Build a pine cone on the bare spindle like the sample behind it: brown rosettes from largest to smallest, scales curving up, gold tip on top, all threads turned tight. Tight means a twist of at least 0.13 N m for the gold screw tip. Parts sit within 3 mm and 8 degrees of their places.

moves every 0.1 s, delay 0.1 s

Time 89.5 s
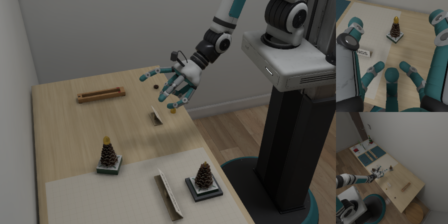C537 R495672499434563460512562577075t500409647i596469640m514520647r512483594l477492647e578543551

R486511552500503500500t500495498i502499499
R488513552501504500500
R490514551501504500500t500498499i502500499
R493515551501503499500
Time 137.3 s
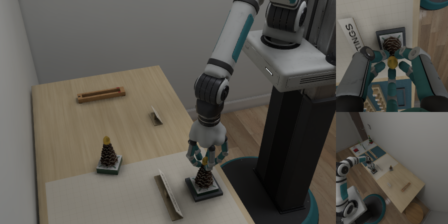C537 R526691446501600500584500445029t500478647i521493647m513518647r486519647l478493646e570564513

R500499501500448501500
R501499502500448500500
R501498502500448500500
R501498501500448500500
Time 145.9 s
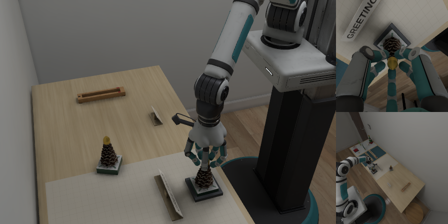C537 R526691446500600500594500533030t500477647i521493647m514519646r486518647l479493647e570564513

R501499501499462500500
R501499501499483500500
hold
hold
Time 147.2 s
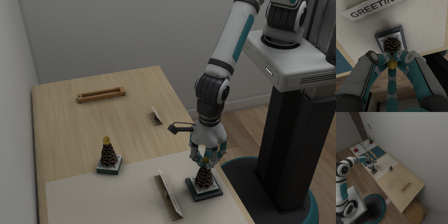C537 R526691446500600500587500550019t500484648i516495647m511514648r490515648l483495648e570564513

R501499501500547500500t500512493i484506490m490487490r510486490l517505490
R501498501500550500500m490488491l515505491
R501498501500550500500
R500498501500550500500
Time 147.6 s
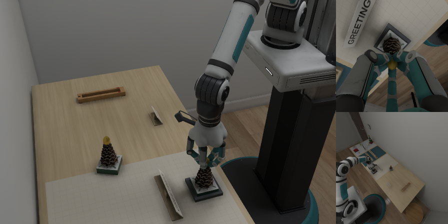C537 R526691446500600500598500480016t500486646i515495646m511513646r491514646l485495646e570564513

R500499501500551500500
R501499502500551500500
R501498502500550501500
R501498501500550501500
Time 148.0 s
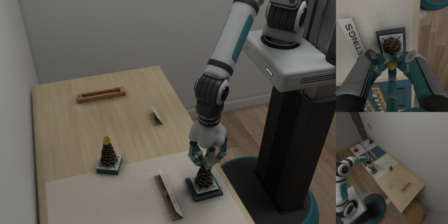C537 R526691446500600500556500417016t500486646i515495646m511513646r491514646l485495646e570564513

R501498501499551500500
R500499501499551500500i485505492m489489492r508486492
R500499501500550500500
R501499501500550500500
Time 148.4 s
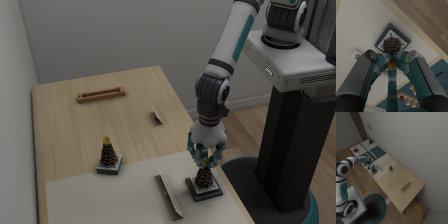C537 R526691446500600500483500401016t500486646i514495646m511513646r491514647l485495646e570564513

R501499501500551500500t500507497i490504495m491493495r505489494l510503495
R501499501500551500500t500508496i488504494m490492494r506488493l511504494
R500499501500550500500i489504493l511503494
R500499502500550500500m489493493r505488493l511502494
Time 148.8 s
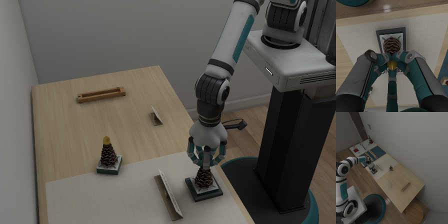C537 R526691446500600500419500441017t500485647i514494647m512513647r491515647l485496646e570564513

R500499502500551500500t500510495i488507493m487492492r505486492l513501493
R501499502500551500500t500511494i488509492m486491491r504483491l516499492
R501499501500551500500t500510495i491510494m488493493r502484492l514497493
R501499501500551501500t500511494i490510493m488492492r504483491l516499492
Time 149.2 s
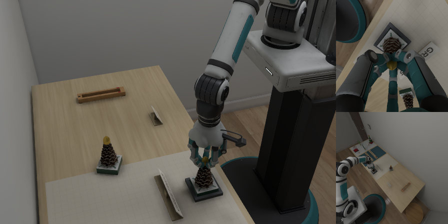C537 R526691446500600500401500514016t500485647i512493646m510513646r492515647l484497647e570564513

R501499501500547501500i490510493m489491492l517500491
R501499502499529500500
R500499502499510500500
Rl517503491
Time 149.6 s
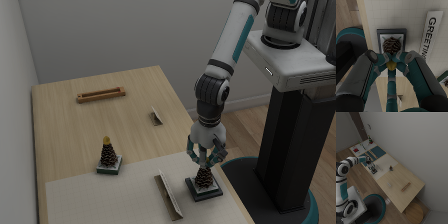C537 R526691446500600500423500564016t500485647i513496646m508514646r489513647l484494647e570564513

R501499501i489506493m492489493r509486491l516506491
hold
Ri489504494l516507491
hold
R501499501500503500500t500513493i486504492m492487491r512484489l518508489
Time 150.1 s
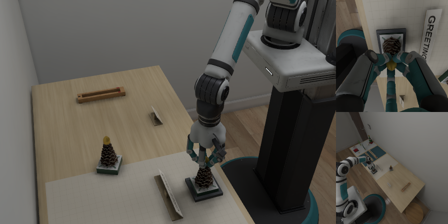C537 R526691446500600500423500564016t500485646i514497646m508514646r488513647l485493647e570564513

R501499501500509500500i485504491m491486490r512484488l518509488
R501499501500521500500t500513492
R500498502500536500500
R500498502500545501500
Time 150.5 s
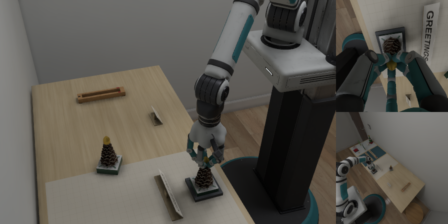C537 R526691446500600500441500580016t500485646i513495646m510513646r490514647l484495646e570564513

R501499501500548501500
R501499501500549500500t500511494i490508493m489491492r506483490l517502491
R501498501500549500500t500510495i492508495m489493494r504483492l515500492
R501498501500537500500t500511494i490509493m488491492r504482490l517501491
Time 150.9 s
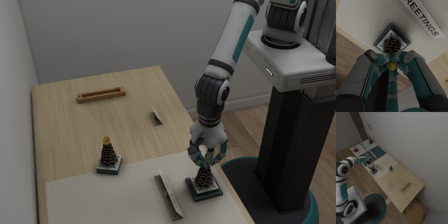C537 R526691446500600500510500600016t500485646i513494646m511512646r492515647l484497646e570564513

R501499501500518500500t500513493i488509492m487489491r506480489l519502490
Rt500512494i490509493m488491492r505481490l517501491
Rt500513493i488510492m487489491r506480489l519501490
Rt500514492i488510491r507480488l520502489
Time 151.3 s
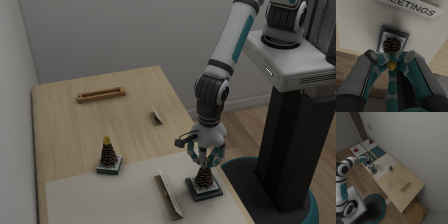C537 R526691446500600500534499594016t500485647i513495646m510513646r490514647l484496647e570564512

Rl519504489
hold
Ri487506492l518507489
Rt500507497i493503497m495493496r505490495l510503495
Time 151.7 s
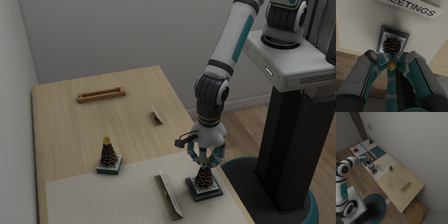C537 R526691446500600500534500594016t500485646i513497646m508514646r489513647l485494647e570564512

R501498502500499500500t500499500i500500501m500499500r500499500l501500500
R501498502500498500500i501500500m500501500r500501500l500499500
R501499502500497500500r500501499l500500499
R501499501500496500500t500500499i501500499m500501499r500500499l500500499
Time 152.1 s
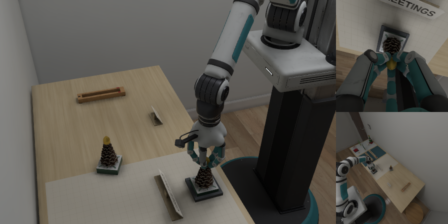C537 R526691446500600500532499595020t500483647i515496647m509515647r488514647l483493648e570564513

R500499501499495501500t500499499m501501499r499501499l499500499
R500499501499490501500t500495499i505499499m503504499r497504499l496499499
R501499502500483500500t500494500i506498500m504504500r498504500l494499500
R501499501500473500500m503503501l494500500
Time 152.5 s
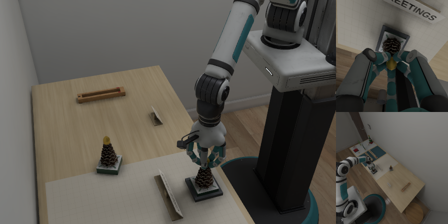C537 R526691446500600500519500598025t500480646i517495646m511517646r486516646l481492646e570564513

R501499501500461500500t500498501i503498501m501500501r501501501l498501501
R501498501500452500500r501500500
R501498501500449500500m500499500
R500499501500449500500l501500500
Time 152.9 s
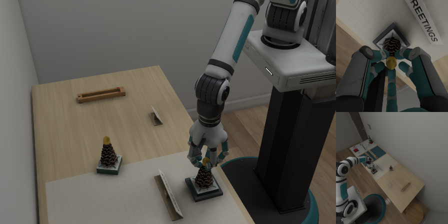C537 R526691446500600500458500591030t500477647i521493646m513518647r486518647l477493647e570564513

R500499501500449500500
R501499501500449500500
R501499502500449500500
R501499502500448500500
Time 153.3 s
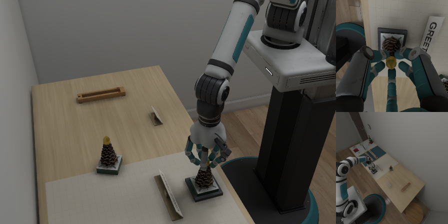C537 R526691446500600500406500535029t500477647i521493647m513518647r487518647l478493647e570564513

R500499501500448500500
R500499501500449500500
R501499501500449500500
R501498501500449500500
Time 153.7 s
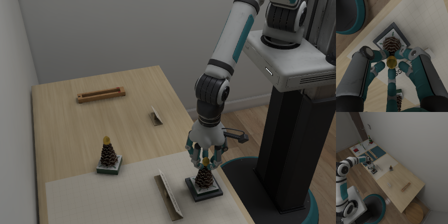C537 R526691446500600500409500458029t500477647i521493647m513518647r487518647l478493647e570564513

R501498501500449500500
R501499501500449500500
R501499502500449500500
R501499502500449500500
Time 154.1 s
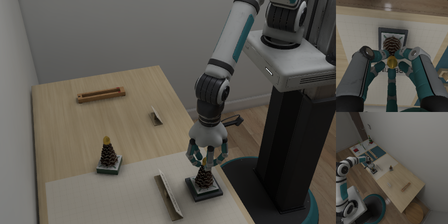C537 R526691446500600500465500406029t500477647i521493647m513518647r487518647l478493647e570564513

R500499501500448500500
R500499501500448500500
R501499501500449500500
R501499501500449500500
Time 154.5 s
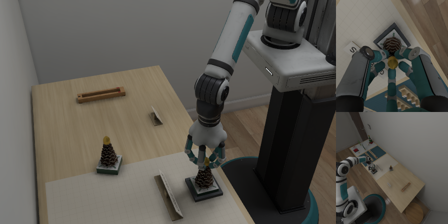C537 R526691446500600500542500409029t500477647i521493647m513518647r487518647l478493647e570564513

R501499501500449500500
R501499502500449500500
R501499502500449500500
R501498501500449500500
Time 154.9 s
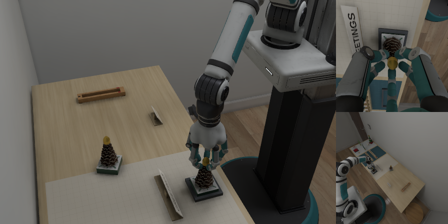C537 R526691446500600500594500466029t500477647i521493647m513518647r487518647l478493647e570564513

R501498501499448500500
R501499501499448500500
R500499501500449500500
R500499501500454501500
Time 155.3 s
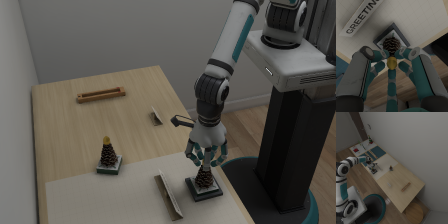C537 R526691446500600500590500543029t500477647i521493647m513518647r487518647l478493647e570564513

R501499501500473500500
R501499502500491500500
hold
hold
